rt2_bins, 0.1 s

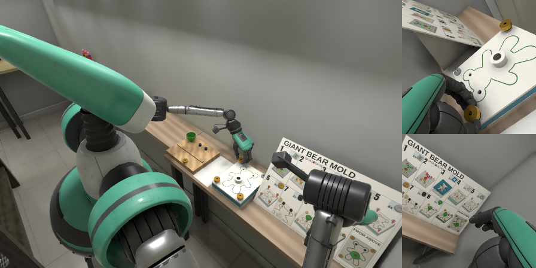R 338 -401 369, 0 0 -100, 100 0 0, 96, tips 15 -12 123, 21 106 124, 4 106 125, -13 107 122, -28 104 102. L 557 79 69, 1 0 -100, -11 99 0, 20, tips 16 -30 124, 23 -64 125, 6 -65 125, -10 -42 56, -22 -42 51. Base. Camera -12 -479 810, 42 68 -60, 83 -55 -3

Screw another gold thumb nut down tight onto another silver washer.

0 128 128 128 128 128 128 0 128 128 128 128 128 128 128 128 128 128 128 128 128 128 128 128 128 128 128 128 127 242 128 131 129 129 126 129 128 126 129 128 127 128 128 128 128 128 128 128
